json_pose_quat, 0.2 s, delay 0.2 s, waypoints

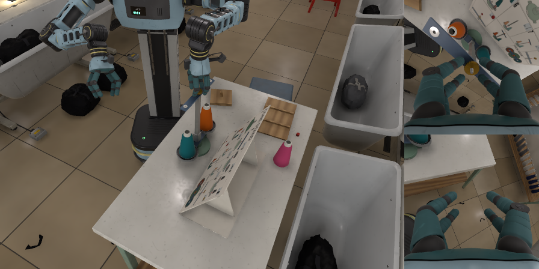R 543 -108 251, 63 17 -76, 63 -69 36, 50, tips 18 -33 131, 19 33 131, -19 33 131, -19 -33 131. L 580 240 318, 0 0 -100, 96 29 0, 24, tips 19 20 131, 19 -20 131, -19 -20 131, -19 20 131. Base. Camera 1357 250 942, -67 1 -74, -2 100 3
{"right": {"position": [0.543, -0.108, 0.251], "rotation": [0.056, 0.852, 0.392, 0.342], "gripper": 0.050, "thumb": [0.018, -0.033, 0.131], "index": [0.019, 0.033, 0.131], "middle": [-0.019, 0.033, 0.131], "ring": [-0.019, -0.033, 0.131]}, "left": {"position": [0.580, 0.240, 0.318], "rotation": [0.001, 0.597, 0.802, -0.002], "gripper": 0.024, "thumb": [0.019, 0.020, 0.131], "index": [0.019, -0.020, 0.131], "middle": [-0.019, -0.020, 0.131], "ring": [-0.019, 0.020, 0.131]}, "base": [0.000, 0.000, 0.000]}

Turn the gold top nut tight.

{"right": {"position": [0.543, -0.107, 0.251], "rotation": [0.057, 0.852, 0.392, 0.342], "gripper": 0.051, "index": [0.019, 0.034, 0.132], "middle": [-0.019, 0.034, 0.131], "ring": [-0.019, -0.034, 0.131]}, "left": {"position": [0.580, 0.240, 0.319], "rotation": [0.001, 0.166, 0.986, -0.001], "thumb": [0.019, 0.021, 0.132], "index": [0.019, -0.019, 0.131], "middle": [-0.019, -0.021, 0.131], "ring": [-0.019, 0.021, 0.132]}}
